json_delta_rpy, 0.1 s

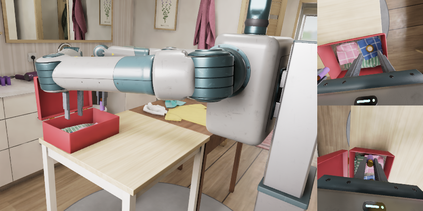R 784 -66 147, 0 0 -100, -100 -1 0, 25. L 734 140 145, 0 0 -100, 1 100 0, 54. Base. Camera -161 769 534, 55 -78 -30, -80 -59 7

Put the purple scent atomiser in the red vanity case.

{"right": {"position": {"x": 1.2, "y": 0.4, "z": -2.3}, "grip": 0.16}}
